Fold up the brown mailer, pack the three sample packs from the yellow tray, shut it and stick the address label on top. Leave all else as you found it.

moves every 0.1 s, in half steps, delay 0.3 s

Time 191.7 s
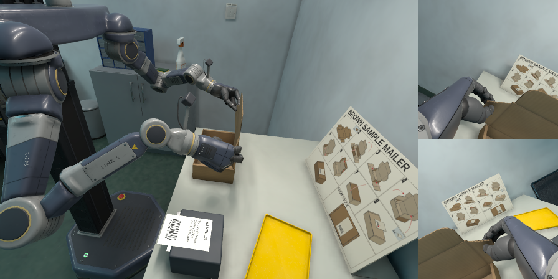C535 R524590367560550563572500431000t513542624i523553625m504556626r490543556l478542551e414599315 L534590439539550423411500455000t514460623i524449625m507445626r490458556l478458551e442598519

R480500532500534500500 L471500475500466500500e526522441
R481500542500532500500 L469502466500468500500
R487500553500524500500 L472502455500476500500
R496500554500514500500i498488495m500487494e563492531 L480502452500486500500i497512495m503510495
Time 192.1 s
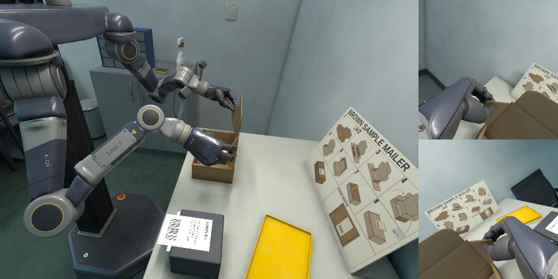C535 R521590368574550545552500414000t513542624i523553625m504556626r490543556l478542551e418607326 L531590438558550436426500433000t513460623i523449625m503445625r490457556l478458551e443607507

R500500540498506501500 L487502463500494500500i497514494m502507496
Rt501522490m500490495 Lt501479492i497514495m501507497
hold
Lt498479491i495515494
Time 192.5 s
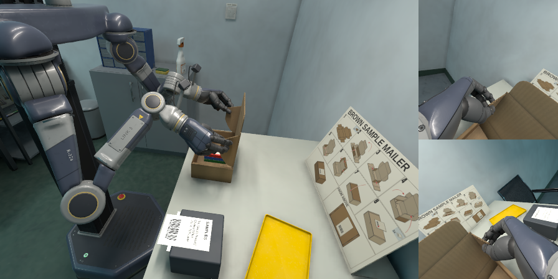C535 R518590376582550529533500406000t516541624i524556626m505553624r490543556l478542551e429609335 L526590431571549449441500419000t517462624i524446626m504450623r490457556l478458551e451609495

R497502515 L491502484
R481512518 L478512487
R467522520 L463522490e465514506
R460532521500492503500t499522491 L455532491501508504500e460516508
